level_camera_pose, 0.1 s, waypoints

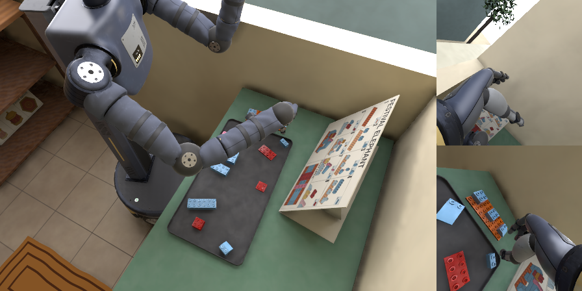R 190 928 656, 22 98 -3, 12 1 99, 27, tips 15 18 124, 15 76 125, 6 44 74, -10 40 66, -22 39 60. L 184 425 716, 16 1 -99, -99 -5 -16, 96, tips 15 12 123, 21 -106 124, 4 -106 125, -13 -107 122, -28 -104 102. Camera 1785, -5 85 53, 100 5 0
R548732414522598497512501599027t500500500i500500500m500500500r500500500l500500500 L546606429516501401401495484096t500500500i500500500m500500500r500500500l500500500

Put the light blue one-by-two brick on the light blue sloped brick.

R548732413526597499503500600027t500499500i500501501l500500499
